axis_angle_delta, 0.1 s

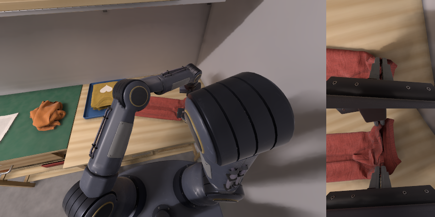R 394 -201 873, 52 -19 -83, -29 -96 3, 2. L 522 -245 875, 21 -16 -96, -29 -95 10, 4. Base. Head -9 54. Camera 44 -12 1450, 57 -9 -81, -15 -99 0

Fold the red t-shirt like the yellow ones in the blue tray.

right position: 0.7 2.4 2.7; rotation: -0.43 0.85 -0.30 1.7; gripper: 0.0
left position: 0.8 2.4 2.8; rotation: -0.90 0.41 -0.16 3.0; gripper: 0.7
base: 0.0 0.0 0.0
head: -0.2 -0.2
